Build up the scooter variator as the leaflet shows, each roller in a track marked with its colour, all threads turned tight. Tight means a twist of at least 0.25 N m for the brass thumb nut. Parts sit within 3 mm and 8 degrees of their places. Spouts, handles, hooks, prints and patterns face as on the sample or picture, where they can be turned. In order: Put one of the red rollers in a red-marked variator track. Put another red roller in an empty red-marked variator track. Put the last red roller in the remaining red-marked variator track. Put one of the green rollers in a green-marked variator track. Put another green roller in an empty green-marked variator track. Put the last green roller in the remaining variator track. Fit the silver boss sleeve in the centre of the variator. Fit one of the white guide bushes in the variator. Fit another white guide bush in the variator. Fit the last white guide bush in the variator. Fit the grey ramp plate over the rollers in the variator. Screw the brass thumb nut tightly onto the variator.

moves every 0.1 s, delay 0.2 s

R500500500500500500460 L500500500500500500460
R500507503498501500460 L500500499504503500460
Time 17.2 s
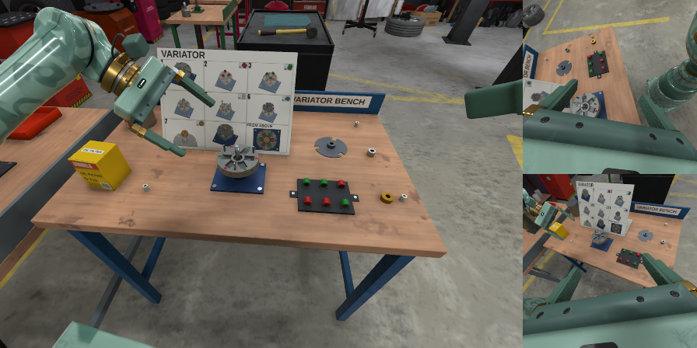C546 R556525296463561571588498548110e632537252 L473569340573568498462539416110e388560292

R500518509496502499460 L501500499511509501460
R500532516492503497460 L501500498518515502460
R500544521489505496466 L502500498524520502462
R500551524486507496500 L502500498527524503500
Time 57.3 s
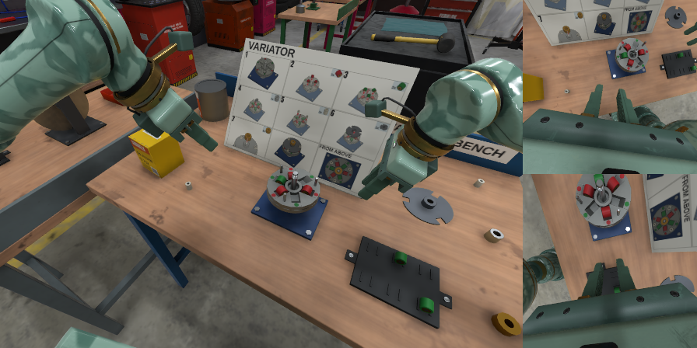C546 R559593318472595515547500588024e626552260 L479570331540587530561500421027e394555299

R548529468505501509500
R540538473504500508500
R532545479504500507500
R518542488503500505500
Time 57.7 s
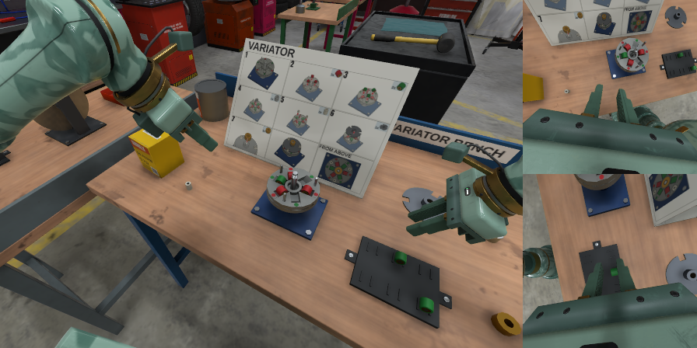C546 R579605306460589522547500588024e638556231 L478570331540587530561500421027e394555299

R507534495
R501520499
hold
hold
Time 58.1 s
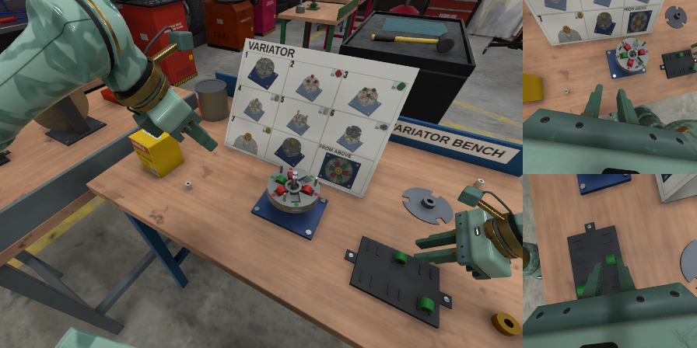C546 R584619302456587524547500588024e639559224 L478570331540587530561500421027e394555299

hold
hold
R496509502
R492518504
R491519504
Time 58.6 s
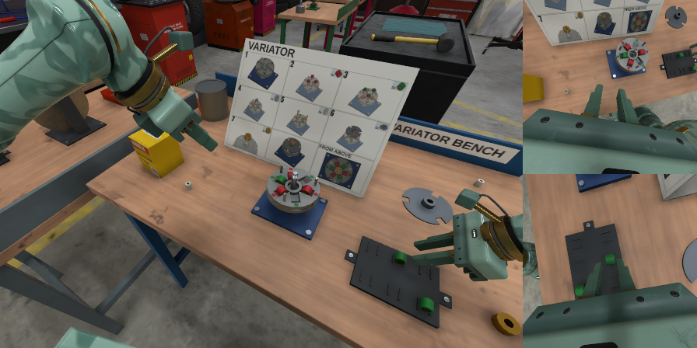C546 R584620303456587524547500588024e639560225 L479570331540587531561500421027e394555299

R494513503
R497507502
hold
R499500500
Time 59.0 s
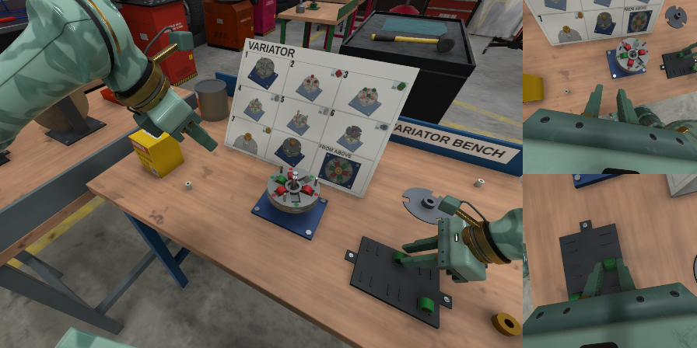C546 R581627304456587523547500588024e638563227 L479570331540587530561500421027e394555299

hold
R499500499500500500491
R500500499
hold
hold
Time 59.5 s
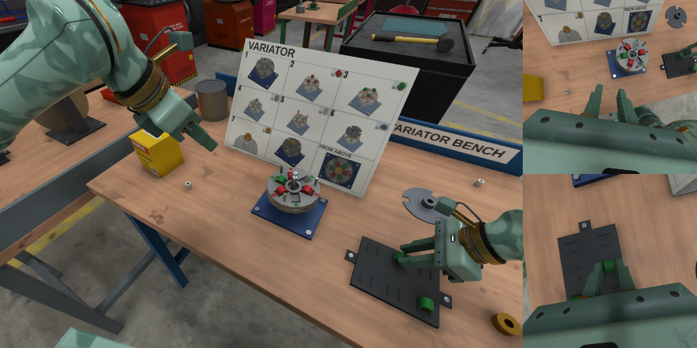C546 R581627304456587524547500588018e638563228 L479570331540587530561500421027e394555299

R500498500500501500496
R500488500498502500500
R498475501496505499500
R490462505492510498500
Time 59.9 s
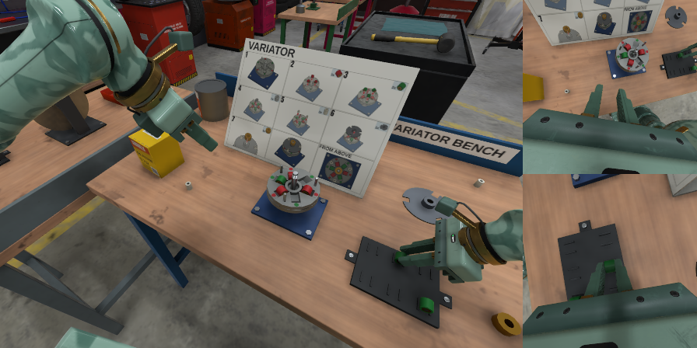C546 R581625304456587523549501587018e638563228 L479570331540587530561500421027e394555299

R480454509489515496500
R468455516486519495500
R460461521485521494500
R454469525486523493500
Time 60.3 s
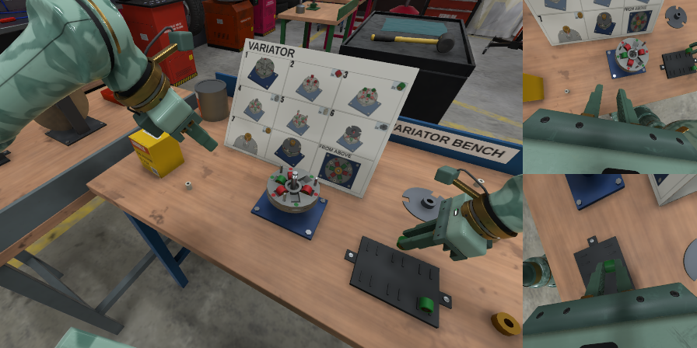C546 R573608308465592519566509575018e636560239 L479570331539587531561500421027e394555299

R451475526487525492500
R448481527488526491500
R448486528489525491500
R446491529490524491500
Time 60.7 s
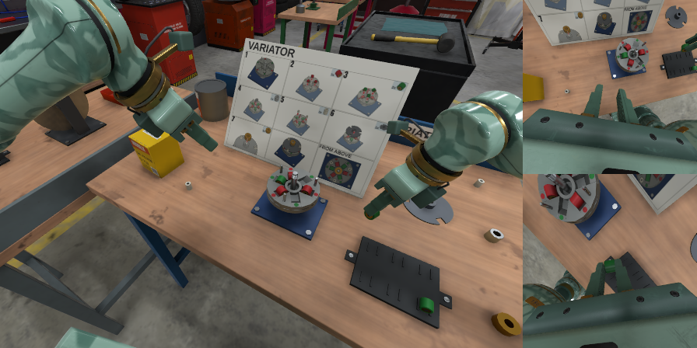C546 R553597319481598510589512545018e619555268 L479570331539587531561500421027e394555299

R446496528492523491500
R449503526494521492500
R455509523496517493500
R470517516498510496500
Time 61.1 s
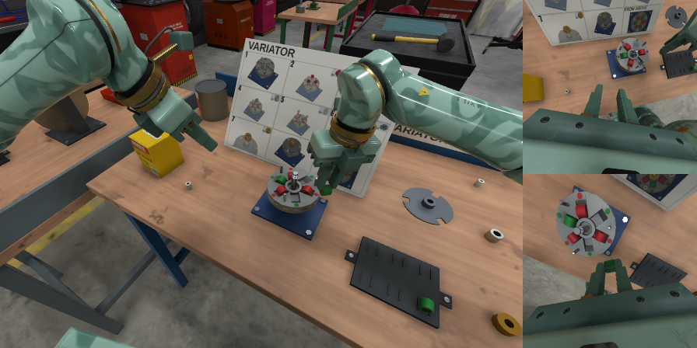C546 R531595330496600501599503512018e592549287 L479570331539587531561500421027e394555299

R485520508
R496515502
R500506500
hold
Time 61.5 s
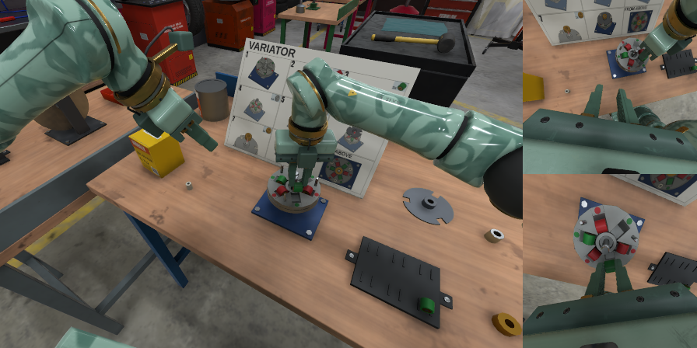C546 R522602334500600499600500503018e580551290 L479570331540587530561500421027e394555299

hold
hold
hold
hold
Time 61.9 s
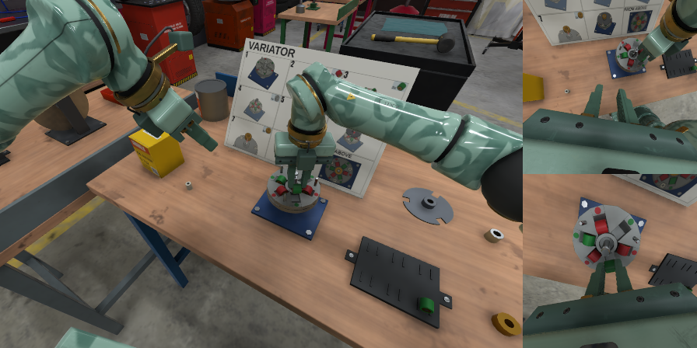C546 R522602334500600500600500503018e580551290 L479570331540587530561500421027e394555299

hold
R500506500
R501513500
R501514500
R500510499
hold
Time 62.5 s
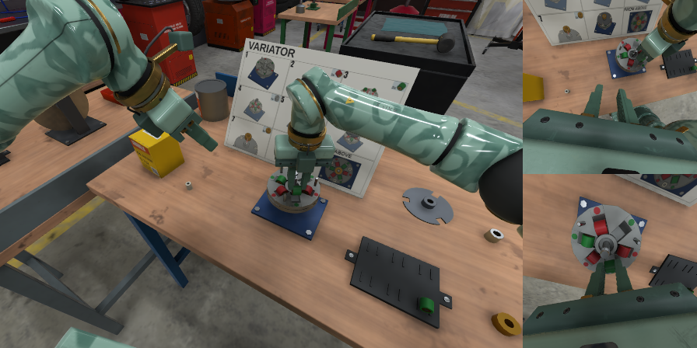C546 R522606335500600499600500503018e580554290 L479570331540587530561500421027e394555299

R500503499
hold
hold
hold
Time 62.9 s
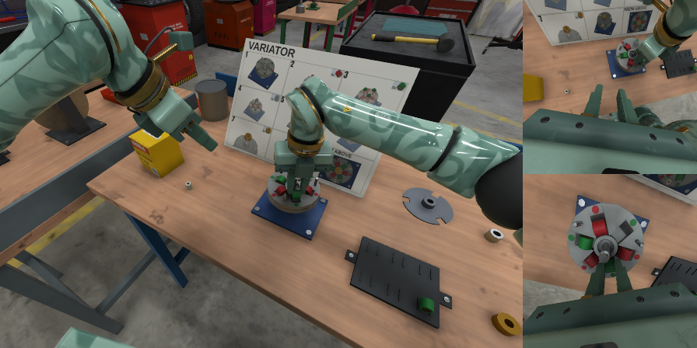C546 R522608334500600500600500503018e580554290 L479570331540587530561500421027e394555299

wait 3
R501498499
hold
hold
R500500500
R500500500500500500510
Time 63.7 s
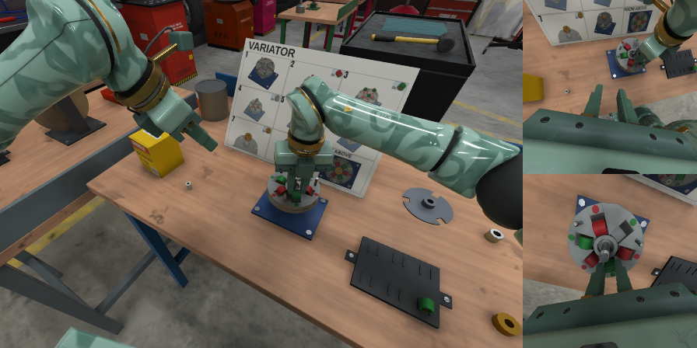C546 R522607334500600500600500503018e581554290 L479570331540587530561500421027e394555299

R500500500500500500506
hold
hold
R500493499
R501483498501499500500
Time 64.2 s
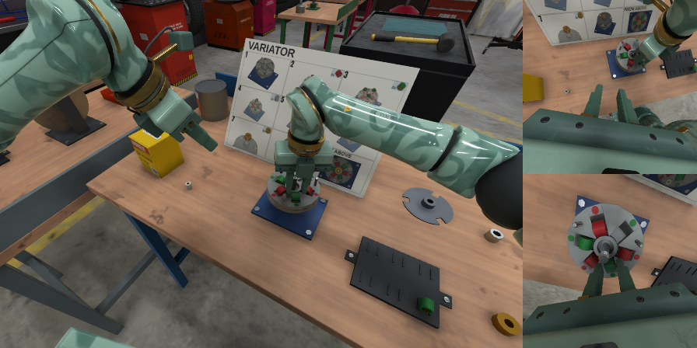C546 R522607335500600500600500503024e580554290 L479570331540587530561500421027e394555299

R508477492501496501500
R520479482502492503500e532497491
R533485471504488506500e551504481
R543493462505483507500e564509469
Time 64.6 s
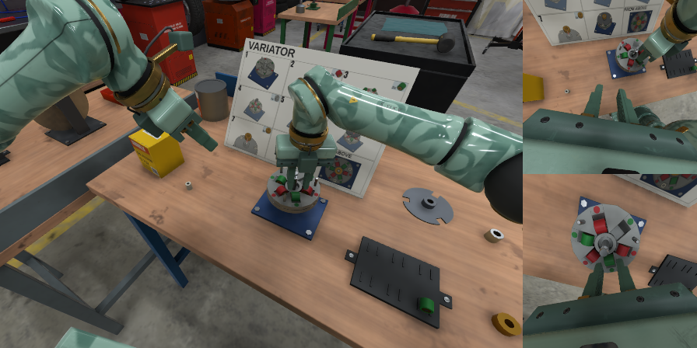C546 R525601332499600501600501507024e587551288 L479570331540587530561500421027e394555299

R548498456506480508500
R549502454507478508500
R548504455508478508500
R548507455509478508500
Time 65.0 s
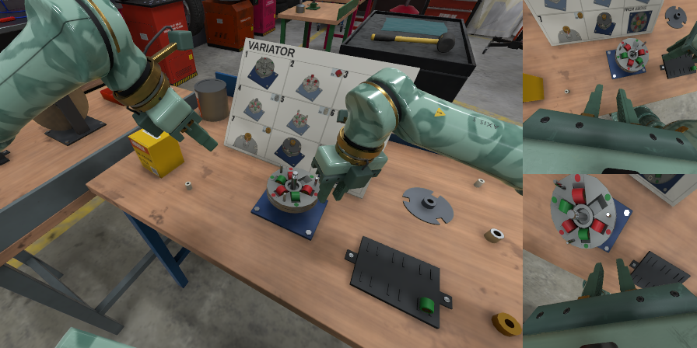C546 R542598317487599508594510531024e614555272 L478570331540587530561500421027e394555299

R548509455510478507500
R547511456511478507500
R547513456512478506500
R546515457513480506500
